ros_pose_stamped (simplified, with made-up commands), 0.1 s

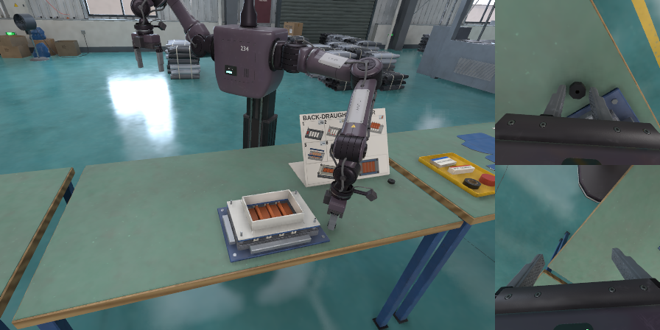R 344 -293 1213, 0 0 -100, 0 100 0, 110. L 406 553 825, -1 0 -100, 100 7 0, 38. Base. Camera 1105 598 1449, -74 -41 -54, -50 87 3
right_pose: {position: {x: 0.3439, y: -0.2929, z: 1.2129}, orientation: {x: 0.000, y: -1.000, z: 0.001, w: 0.001}}
right_gripper: {position: 0.1100}
left_pose: {position: {x: 0.4062, y: 0.5530, z: 0.8253}, orientation: {x: -0.681, y: -0.732, z: 0.000, w: 0.003}}
left_gripper: {position: 0.0377}
base: {forward: 0.0000, left: 0.0000, turn_left: 0.000}

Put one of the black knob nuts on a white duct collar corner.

right_pose: {position: {x: 0.3440, y: -0.2930, z: 1.2128}, orientation: {x: 0.000, y: -1.000, z: 0.001, w: 0.001}}
left_pose: {position: {x: 0.4068, y: 0.5530, z: 0.8170}, orientation: {x: -0.684, y: -0.729, z: -0.001, w: -0.001}}
base: {forward: 0.0000, left: -0.0001, turn_left: 0.000}
